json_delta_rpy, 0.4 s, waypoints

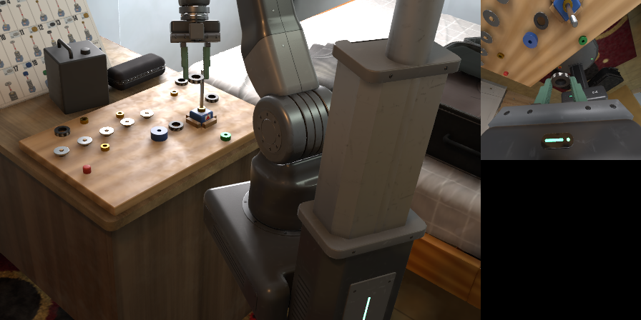R 483 35 201, -41 9 -91, -22 -98 0, 36. Base. Camera -689 450 797, 75 -35 -55, -38 -92 6

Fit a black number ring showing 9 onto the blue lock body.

{"arm": {"position": {"x": 54.0, "y": -29.9, "z": -0.4}, "rotation": {"roll": -0.2, "pitch": 0.0, "yaw": 28.0}, "grip": 0.24}, "base": {"forward": 0.0, "left": -0.1, "turn_left": 0.0}}
